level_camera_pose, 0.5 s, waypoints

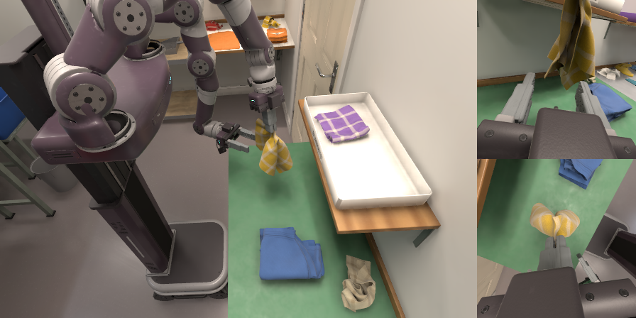R 63 540 630, 13 96 -25, -81 -4 -58, 2. L -3 665 697, 84 -1 -54, -54 0 -84, 58. Base. Camera 1653, -5 73 68, 100 7 0
R516635408513596475419496442002 L499666424584499446446500416058 B500500500

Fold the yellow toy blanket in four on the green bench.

R516621408513596475419496442004 L502662425567482428427501431054
